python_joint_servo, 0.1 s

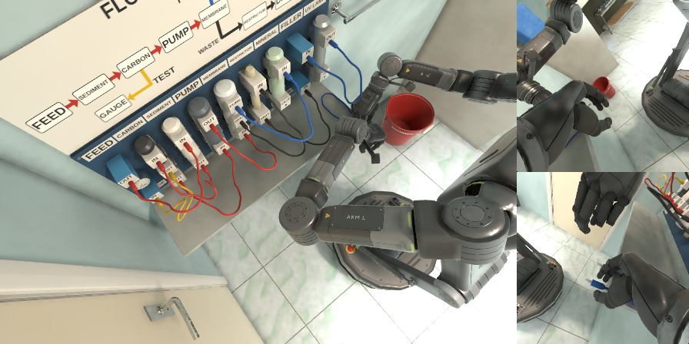R joints 33 21 -39 84 -108 85 130, 395 -60 10, -21 2 -98, 1 100 1, 24, tips 15 27 124, 24 66 125, 6 67 125, -10 40 66, -22 39 59. L joints 59 40 -84 113 -96 55 143, 307 39 62, 0 0 -100, 21 98 0, 21, tips 15 -29 124, 24 -65 125, 6 -65 125, -10 -40 66, -21 -39 60. Torso joints 378. Base. Camera 151 533 972, 35 -15 -92, -63 -77 -11
right.servo_j([0.573, 0.359, -0.683, 1.472, -1.883, 1.480, 2.263])
right.gripper.move(0.024)
right.move_thumb(0.015, 0.027, 0.124)
right.move_index(0.024, 0.066, 0.125)
right.move_middle(0.006, 0.067, 0.125)
right.move_ring(-0.010, 0.040, 0.066)
right.move_little(-0.022, 0.039, 0.059)
left.servo_j([1.036, 0.703, -1.469, 1.979, -1.675, 0.959, 2.502])
left.gripper.move(0.021)
left.move_thumb(0.015, -0.029, 0.124)
left.move_index(0.024, -0.065, 0.125)
left.move_middle(0.006, -0.065, 0.125)
left.move_ring(-0.010, -0.040, 0.066)
left.move_little(-0.021, -0.039, 0.060)
torso.move(0.378)
base.move(0.000, 0.000, 0.000)

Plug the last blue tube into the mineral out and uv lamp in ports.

right.servo_j([0.667, 0.282, -0.693, 1.222, -1.783, 1.598, 2.254])
right.move_ring(-0.010, 0.040, 0.065)
left.move_index(0.023, -0.064, 0.125)
left.move_little(-0.021, -0.039, 0.059)
